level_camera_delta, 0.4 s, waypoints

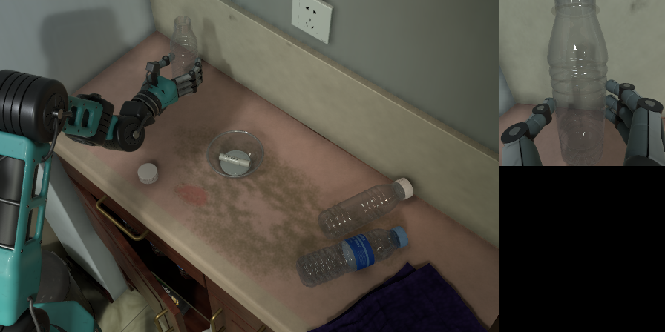R -164 979 933, 51 4 86, 86 -3 -51, 56, tips 0 -37 122, 19 33 123, 0 33 123, -19 32 123. Camera 2071, -2 83 56, 100 2 0

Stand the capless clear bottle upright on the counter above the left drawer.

R500508500500500500486t500505499i500497500m500497500r500497500
